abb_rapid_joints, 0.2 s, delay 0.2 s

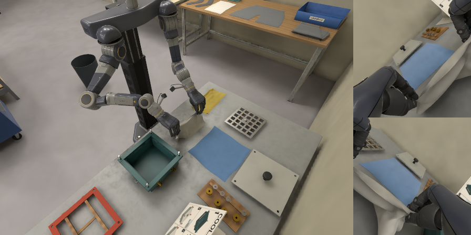R joints 72 57 -101 104 26 -44 38, 532 -225 89, 25 5 -97, 95 17 25, 0, tips 15 42 126, 24 52 126, 4 52 127, -12 47 122, -27 49 109. L joints -19 21 -18 93 -15 -66 27, 530 -39 89, 24 -6 -97, -94 22 -25, 0, tips 9 -41 124, 18 -50 125, 4 -55 127, -12 -47 122, -28 -49 109. Torso joints 646. Base. Camera 976 -631 916, -47 44 -76, 73 68 -5
T_ROB_R: MoveAbsJ [72.1,56.9,-100.8,104.3,26.4,-44.0,38.0], vmax, fine, tool0;
T_ROB_R: g_MoveTo 0.0;
T_ROB_R: Set_thumb [14.7,42.2,125.7];
T_ROB_R: Set_index [24.0,51.8,126.2];
T_ROB_R: Set_middle [4.1,52.0,126.9];
T_ROB_R: Set_ring [-12.5,47.2,121.7];
T_ROB_R: Set_little [-27.4,48.9,109.3];
T_ROB_L: MoveAbsJ [-19.4,20.9,-18.3,92.6,-15.3,-65.6,26.7], vmax, fine, tool0;
T_ROB_L: g_MoveTo 0.0;
T_ROB_L: Set_thumb [8.7,-40.9,124.4];
T_ROB_L: Set_index [17.7,-50.1,125.3];
T_ROB_L: Set_middle [4.2,-54.7,127.0];
T_ROB_L: Set_ring [-12.3,-47.5,122.0];
T_ROB_L: Set_little [-27.7,-48.7,109.5];
Set_torso [646.1];
Set_base [0.0,0.0,0.0];

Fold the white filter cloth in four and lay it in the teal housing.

T_ROB_R: MoveAbsJ [83.7,49.6,-109.8,107.3,16.1,-37.8,37.2], vmax, fine, tool0;
T_ROB_R: Set_thumb [17.1,69.1,115.2];
T_ROB_R: Set_index [19.4,36.3,120.2];
T_ROB_R: Set_middle [4.7,41.9,122.2];
T_ROB_R: Set_ring [-12.5,47.9,121.6];
T_ROB_R: Set_little [-27.1,49.3,109.2];
T_ROB_L: MoveAbsJ [-20.7,11.7,-19.8,95.9,-23.6,-58.5,32.5], vmax, fine, tool0;
T_ROB_L: Set_thumb [17.6,-65.1,114.0];
T_ROB_L: Set_index [19.3,-36.4,119.4];
T_ROB_L: Set_middle [4.9,-44.3,122.2];
T_ROB_L: Set_ring [-12.3,-47.3,121.9];
T_ROB_L: Set_little [-27.6,-48.7,109.5];
Set_base [-0.1,-0.2,0.0];
